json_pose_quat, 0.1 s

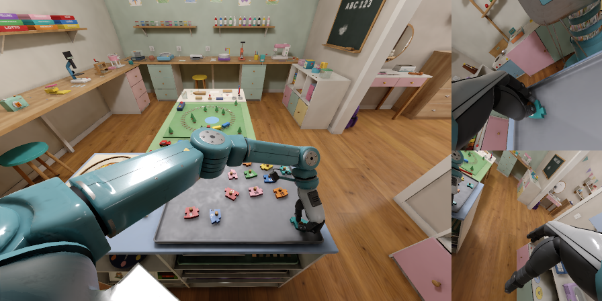R 311 -480 352, 0 0 -100, 100 0 0, 96, tips 15 -12 123, 21 106 124, 4 106 125. L 486 -65 32, 0 0 -100, 65 76 0, 5, tips 15 -35 124, 24 -54 125, 7 -56 125. Base. Head 29 41. Camera 176 42 529, 66 37 -65, 49 -87 0
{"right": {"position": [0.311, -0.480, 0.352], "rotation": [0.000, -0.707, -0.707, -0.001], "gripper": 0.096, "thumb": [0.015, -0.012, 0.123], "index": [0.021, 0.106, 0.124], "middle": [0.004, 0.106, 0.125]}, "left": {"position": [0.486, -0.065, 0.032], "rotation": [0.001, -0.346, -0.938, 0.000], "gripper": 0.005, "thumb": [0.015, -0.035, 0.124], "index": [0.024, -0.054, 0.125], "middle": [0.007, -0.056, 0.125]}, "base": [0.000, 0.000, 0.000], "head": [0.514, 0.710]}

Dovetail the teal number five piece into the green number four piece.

{"right": {"position": [0.311, -0.481, 0.352]}, "left": {"position": [0.486, -0.066, 0.032], "gripper": 0.000, "thumb": [0.016, -0.040, 0.123], "index": [0.024, -0.053, 0.124], "middle": [0.007, -0.054, 0.125]}}
